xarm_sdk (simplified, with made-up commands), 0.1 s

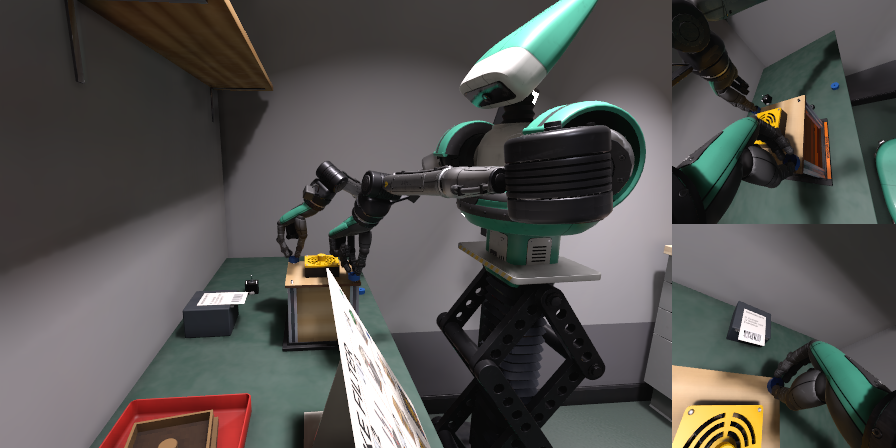R 518 -111 189, -2 -1 -100, 92 -40 -1, 11, tips 17 35 125, 24 61 126, 6 62 126, -10 40 66, -21 39 59. L 376 28 188, -1 -1 -100, -50 87 0, 8, tips 15 -35 125, 24 -58 125, 6 -58 125, -10 -40 66, -21 -39 60. Base. Camera 479 788 450, -8 -98 -21, -100 8 0
right.set_servo_cartesian([517.5, -111.0, 188.8, -179.4, 1.0, 66.4])
right.set_gripper_position(95)
right.move_thumb(17.4, 35.4, 125.0)
right.move_index(24.4, 60.7, 126.5)
right.move_middle(6.2, 61.6, 126.5)
right.move_ring(-9.7, 39.8, 65.7)
right.move_little(-21.1, 38.7, 59.4)
left.set_servo_cartesian([375.5, 27.5, 188.4, -179.7, -0.6, -150.2])
left.set_gripper_position(72)
left.move_thumb(15.0, -35.3, 124.5)
left.move_index(24.0, -58.5, 125.3)
left.move_middle(6.0, -58.3, 125.0)
left.move_ring(-9.7, -39.9, 65.9)
left.move_little(-21.4, -39.3, 59.8)
base.move(0.0, 0.0, 0.0)

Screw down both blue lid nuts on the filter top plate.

right.set_servo_cartesian([518.7, -109.0, 194.5, -179.4, 1.0, 78.9])
right.set_gripper_position(60)
right.move_thumb(19.3, 37.4, 124.7)
right.move_index(24.4, 61.7, 126.5)
right.move_middle(6.2, 56.6, 124.5)
right.move_ring(-9.9, 39.7, 65.7)
right.move_little(-20.8, 38.8, 59.5)
left.set_servo_cartesian([376.7, 28.7, 180.1, -180.2, -0.4, -162.7])
left.set_gripper_position(71)
left.move_thumb(15.2, -35.5, 124.5)
left.move_middle(5.9, -58.5, 125.3)
left.move_ring(-9.7, -39.9, 65.4)
left.move_little(-20.9, -39.5, 60.1)
base.move(0.1, 0.0, 0.0)
